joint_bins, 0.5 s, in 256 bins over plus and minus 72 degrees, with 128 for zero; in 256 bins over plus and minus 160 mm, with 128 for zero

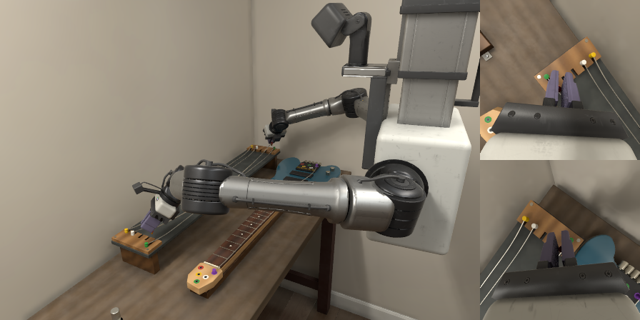R joints 97 65 -114 78 53 -59 -100, 614 -615 1039, 44 -51 -74, -76 -65 0, 9. L joints 99 25 -118 81 58 -73 -75, 695 226 1039, 53 42 -74, 62 -78 0, 9. Torso joints 549. Base. Camera 41 924 1619, 40 -83 -39, -91 -42 -4

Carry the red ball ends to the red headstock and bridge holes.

127 154 127 164 111 122 140 0 130 141 123 171 117 113 156 0 128 128 128 128
